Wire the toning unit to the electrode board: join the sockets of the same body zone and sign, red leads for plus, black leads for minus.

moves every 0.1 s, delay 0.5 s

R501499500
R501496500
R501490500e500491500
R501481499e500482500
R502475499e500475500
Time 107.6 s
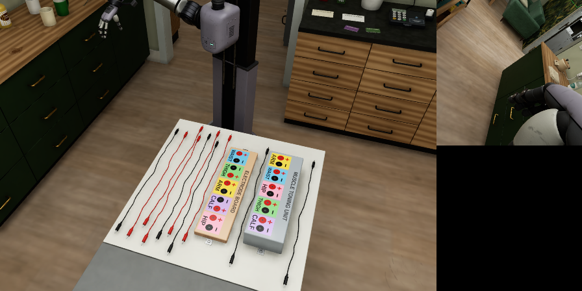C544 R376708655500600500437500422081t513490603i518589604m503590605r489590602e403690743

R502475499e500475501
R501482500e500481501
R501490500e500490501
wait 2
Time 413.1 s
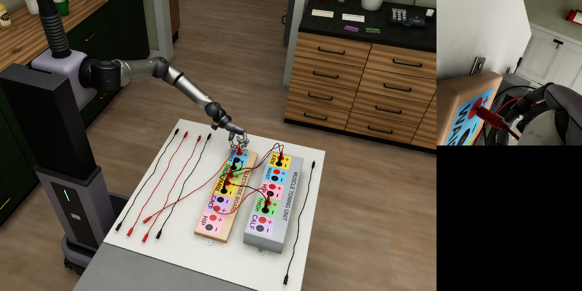C544 R522779536509552415599500510004t515527590i515551592m505537562r492534555e435719598

Rt501510494i502489493m500500497r500500497
Rt502513493i503487492
R499501500t501512494m500500497
R499503500t501511495i501488493m500500497r500500498
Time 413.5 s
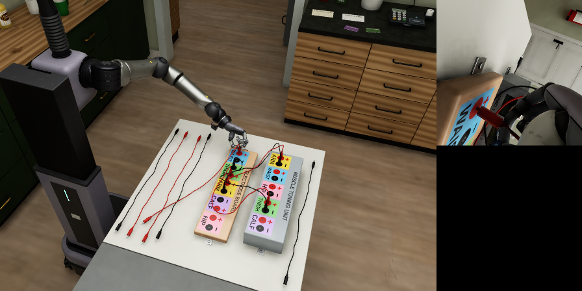C544 R522779536509552415599500510000t515530590i515548592m505537562r492534555e435719598

R500503501t501508496i502490495r500500498
R500505501t501506497i501492496m500500497r500500498
R500506501t501505498i501493497r500500498
R500508501t501503499i501495498m500500498r500500498
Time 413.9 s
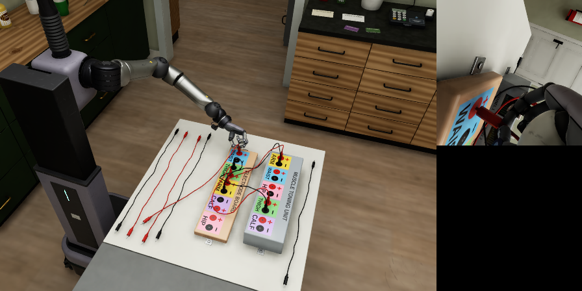C544 R522779536509552415599500510000t515531589i516546591m505537559r492534553e435719598

R500509501t501502499i501496498m500501498r500501498
R500510501m500501499
R499511500t501501500i501497499m500500501r500501501
R498512500m500499503r500500502
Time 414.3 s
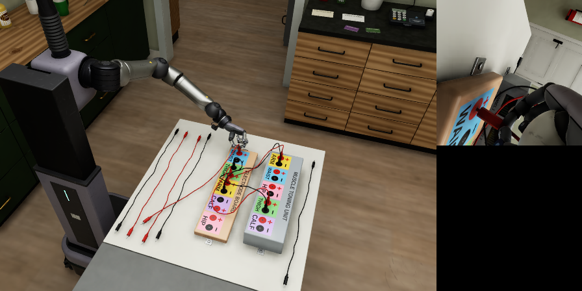C544 R522779537509552415599500510000t514531590i515546592m505537556r492534550e435720597

R498510499t501502500i501496499
R497510501t501503499i501495499m500500501
R499511501t501504499i501494498m500501499r500500499
R500511501m500500498r500501498
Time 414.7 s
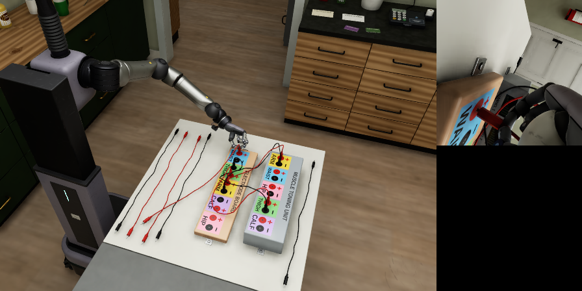C544 R522780537509552415599499510000t514531590i516546591m505538554r492535548e435720597

R500512500m500500498
R500512499m500500498
R500512498r500500499
hold
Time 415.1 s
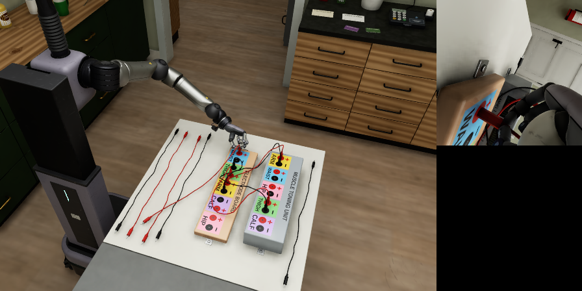C544 R522781537509552415599499510000t515531590i516547591m505537556r492535550e435721597

Rt501504498
Rt501505498i501493498m500501499
hold
Rt501507497i501491497r500501499
R499508499t501505497i501493497m500500501r499500500
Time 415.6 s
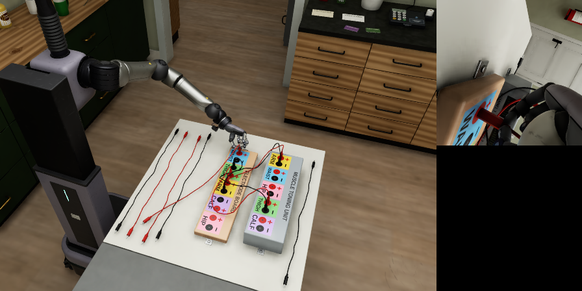C544 R522781537509552415599499510000t514531590i516546591m505537554r492536548e435721596

R499503499500500500500t500500499i500499499m500499504r500499503
R499500500t500495501i499506501m500498508r500498506
R499499500t500493502i499509501m500500505r500500506
R499495503t500492502i498510502m500500502r500499505
R498488508t500496501i499506501m500500502r500499503
R497476513i500501500m500500503
R497463516m500500503
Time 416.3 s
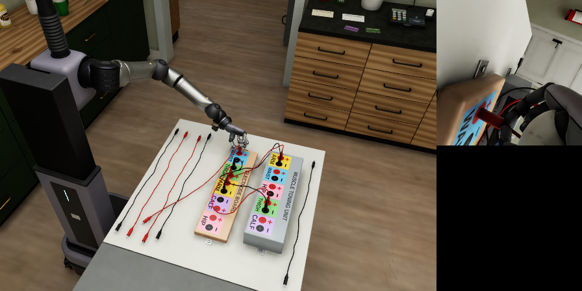C544 R522781537509552415599499510000t514531589i516547590m505537555r491535549e435721596

R497454516
R497449515
R497451511
R498457509
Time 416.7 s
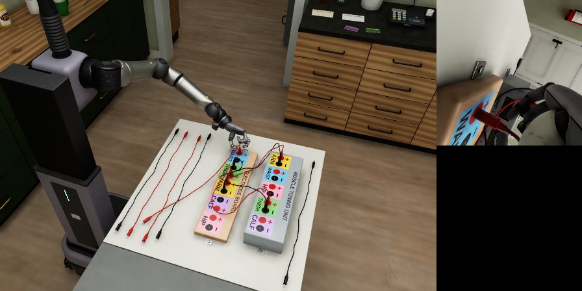C544 R522779538509552415599499510010t514524591i514556592m505537560r492534555e434720598

R498468506
R499481503
hold
hold
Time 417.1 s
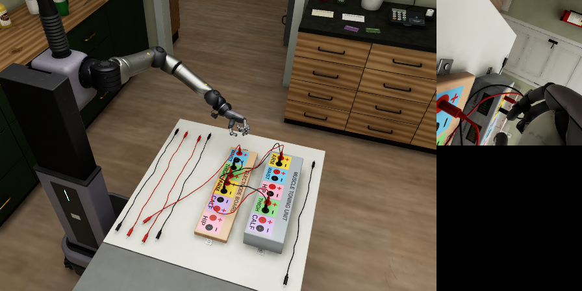C544 R521765543510552415599499511010t514524591i515555592m505537562r492534555e433709603

hold
hold
B503497500
B511488500
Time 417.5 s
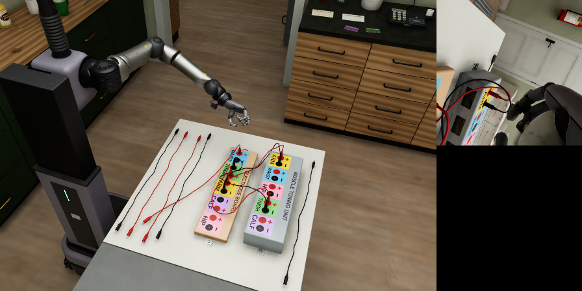C544 R521755545509552415599499510010t514524591i515555592m505537562r492534555e432699605

B522476500
B528469500
B528470500
B521478500
B509490500
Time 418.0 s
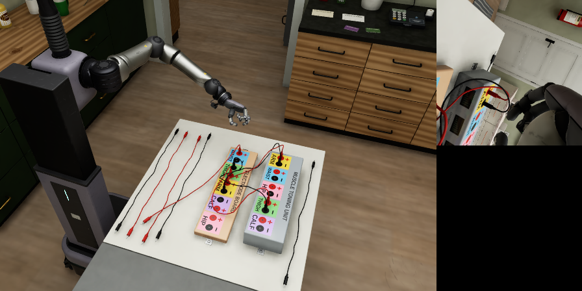C544 R521755545509552415599499510010t514524591i515555592m505537562r492534555e432699605

hold
hold
hold
hold
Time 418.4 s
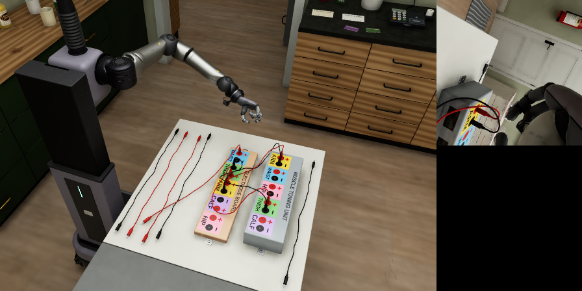C544 R537756551509552415599500510010t514524591i515555592m505537562r492534555e447699611

hold
hold
hold
R490498492500501500500
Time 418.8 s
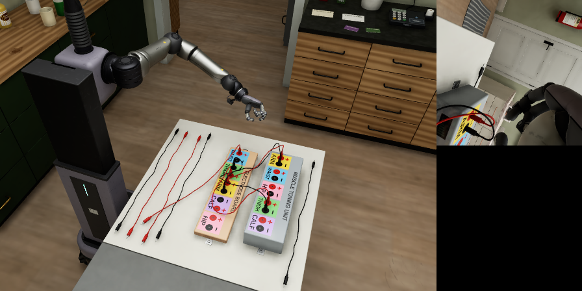C544 R538754552510552415599499510010t514524591i515555592m505537562r492534555e449699612

R481499483501502500500
R469500471502505499500
R459499463503507499500
R452499457503508499500
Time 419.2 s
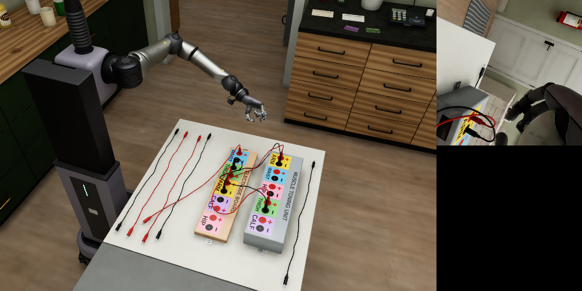C544 R539755552509552415599499510010t514524591i515555592m505537562r492534555e450699612

R449499455503509499500
R449499454504511499500
R449500454504512499500
R449501454504513499500
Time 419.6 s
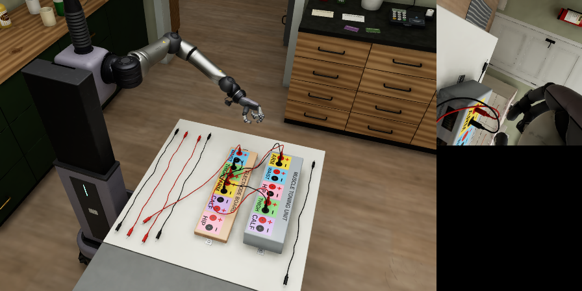C544 R535755548508553415600499508010t514524591i515555592m505537562r492534555e448698613

R449503454504513499500
R449505454505513498500
R450508454505514498500
R450510455505514498500
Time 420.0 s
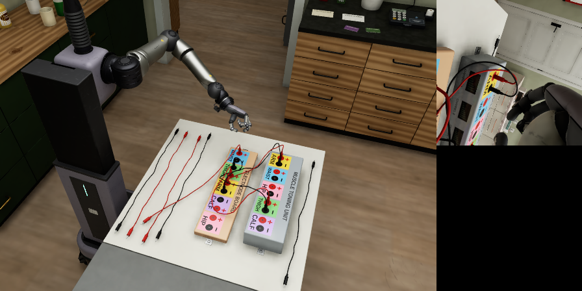C544 R519755534500556417600498499010t514524591i515555592m505537562r492534555e446696614

R450512456505514498500
R450513456505514498500
R450513456505515499500
R451513455505515499500
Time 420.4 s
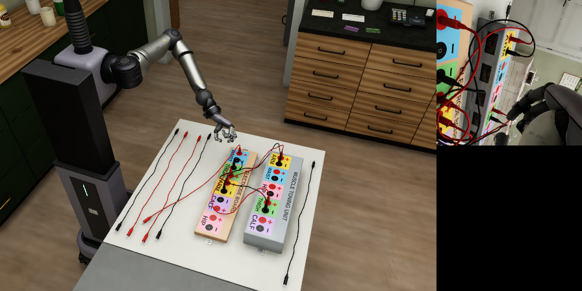C544 R503756519490560421599496484010t514524591i515555592m505537562r492534555e450694612

R450513455506514499500
R451513455506514498500
R450513456505514498500e533514444
R450513456505513498500e529517439
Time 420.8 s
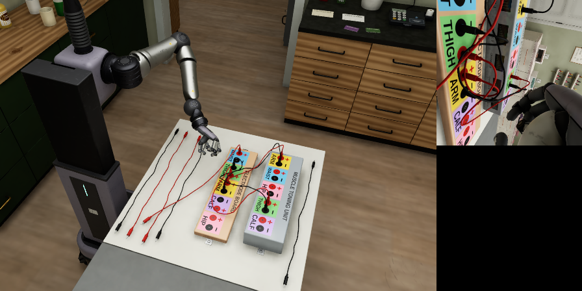C544 R486760504479565427595496469010t514524591i515555592m505537562r492534555e459695605

R450513456505513498500
R450513456504512498500
R451513456504511499500
R451514456504510499500
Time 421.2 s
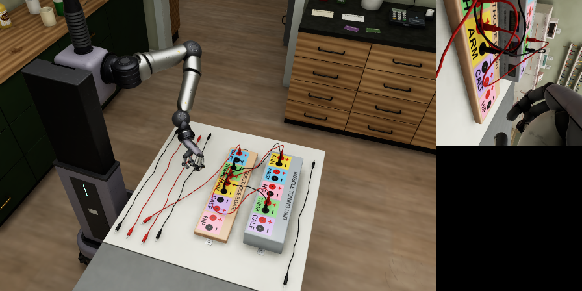C544 R470765490469569435589497454010t514524591i515555592m505537562r492534555e471698591

R452515457504509499500
R457518462503508499500
R464521469502506499500
R477523480501504499500
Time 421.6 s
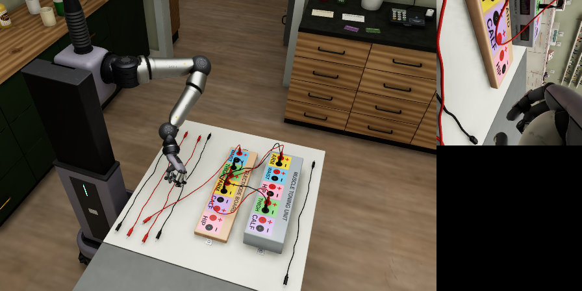C544 R454770475461573444581498441010t514524591i515555592m505537562r492534555e480703571

R488522489
R496515496
hold
R499502501
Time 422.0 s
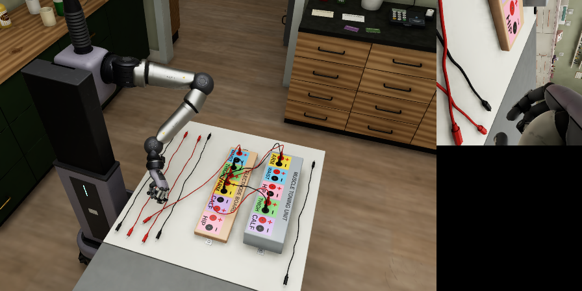C544 R439775461456576452574500433010t514524591i515555592m505537562r492534555e482705544

hold
hold
hold
hold
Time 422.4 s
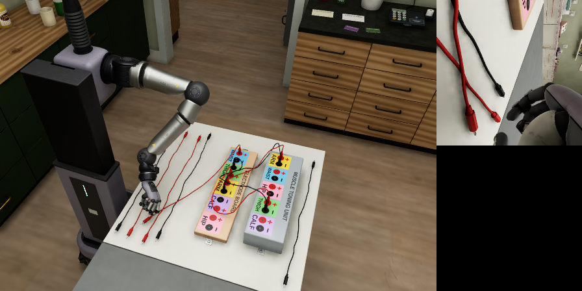C544 R433783456455577454572500430010t514524591i515555592m505537562r492534555e479702528

hold
R499500502
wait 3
R499507500
R498516498
R498521498499500499500
R498521498
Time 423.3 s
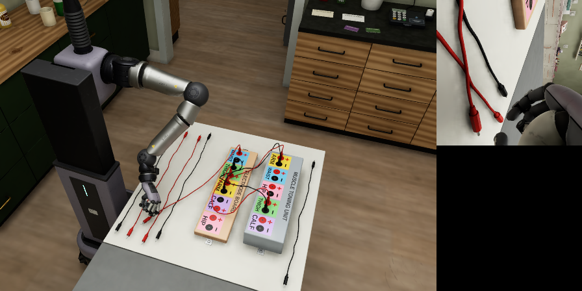C544 R433784456455577454572500430010t514524591i515555592m505537562r492534555e478701526

R498517499
R499514500
R499510501
R499508501
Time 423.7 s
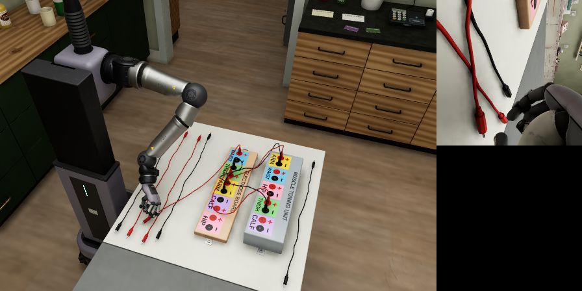C544 R432787456455577454572500430010t514524591i515555592m505537562r492534555e477700523

hold
hold
hold
Rt500504500i500496500
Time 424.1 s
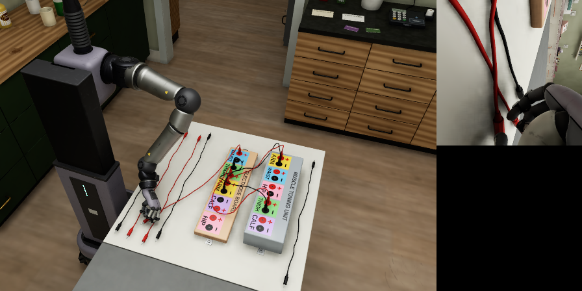C544 R432793455456577454572499431010t514524591i515555592m505537562r492534555e472699513

Ri501495500
Rt501504500i501495500
Ri501495500
Ri500495500
